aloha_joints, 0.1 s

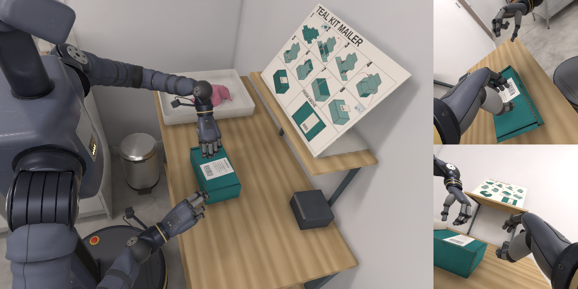R joints -16 49 -44 126 -99 -38 134, 389 -112 161, 74 48 -47, 53 1 85, 50, tips 15 14 124, 24 79 125, 6 79 125, -10 40 66, -22 39 60. L joints 42 41 -48 105 83 -75 -39, 458 107 148, -3 -2 -100, -6 100 -1, 34, tips 15 -22 125, 21 -71 125, 4 -72 125, -12 -72 121, -27 -74 109. Torso joints 781. Base. Camera 258 -550 920, 24 64 -73, 96 -27 9
[0.741, 0.710, -0.844, 1.835, 1.443, -1.301, -0.675, 0.36, 0.015, -0.022, 0.125, 0.021, -0.071, 0.125, 0.004, -0.072, 0.125, -0.012, -0.072, 0.121, -0.027, -0.074, 0.109, -0.272, 0.857, -0.773, 2.199, -1.725, -0.661, 2.345, 0.52, 0.015, 0.014, 0.124, 0.024, 0.079, 0.125, 0.006, 0.079, 0.125, -0.010, 0.040, 0.066, -0.022, 0.039, 0.060, 0.781, 0.000, 0.000, 0.000]

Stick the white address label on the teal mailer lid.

[0.722, 0.827, -0.776, 1.845, 1.550, -1.333, -0.762, 0.36, 0.015, -0.022, 0.125, 0.021, -0.072, 0.126, 0.004, -0.072, 0.126, -0.012, -0.072, 0.121, -0.027, -0.074, 0.109, -0.272, 0.858, -0.773, 2.198, -1.726, -0.662, 2.347, 0.52, 0.015, 0.015, 0.124, 0.024, 0.079, 0.125, 0.006, 0.079, 0.125, -0.010, 0.040, 0.065, -0.021, 0.039, 0.060, 0.781, 0.000, 0.000, 0.000]
